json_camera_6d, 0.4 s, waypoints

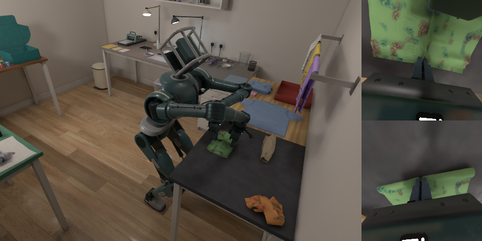R 313 147 1268, -13 79 60, -51 47 -72, 4. L 217 109 1311, 4 86 51, -52 45 -73, 3. Base. Camera 1592, 6 -82 -57
{"right": {"position": [0.313, 0.147, 1.268], "rotation": [0.849, 0.401, -0.345, -0.513, 0.465, -0.721], "gripper": 0.004}, "left": {"position": [0.217, 0.109, 1.311], "rotation": [0.855, 0.230, -0.464, -0.516, 0.455, -0.726], "gripper": 0.003}, "base": [0.000, 0.000, 0.000]}

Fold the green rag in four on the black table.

{"right": {"position": [0.314, 0.125, 1.252], "rotation": [0.849, 0.399, -0.347, -0.512, 0.456, -0.728], "gripper": 0.000}, "left": {"position": [0.218, 0.087, 1.296], "rotation": [0.860, 0.229, -0.457, -0.509, 0.458, -0.729], "gripper": 0.005}, "base": [0.000, 0.000, 0.000]}
